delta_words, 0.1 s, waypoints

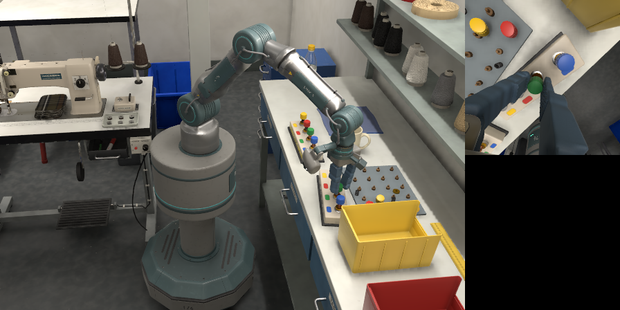R 327 946 1206, -1 100 0, -88 -1 -48, 24. Camera 1025, 0 56 83, 100 0 0

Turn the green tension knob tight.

R left 1 up 1 away 6 cw 26 close 10
